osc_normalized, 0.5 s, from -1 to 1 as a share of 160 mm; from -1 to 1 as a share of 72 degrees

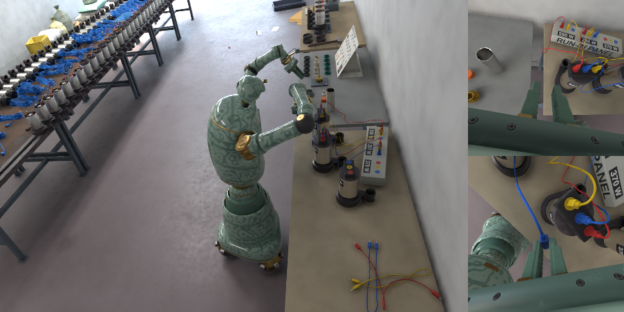R 416 -23 287, 16 -8 -98, 78 -59 18, 12. L 454 346 388, 60 -22 -77, -34 -94 1, 20. Base. Camera 196 -1697 1428, -10 79 -61, 99 -1 -17

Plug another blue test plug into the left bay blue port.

[0.000, 0.000, 0.000, 0.000, 0.000, 0.000, 1.00, 0.000, 0.000, 0.000, 0.000, 0.000, 0.000, 0.64, 0.174, -0.359, 0.233]
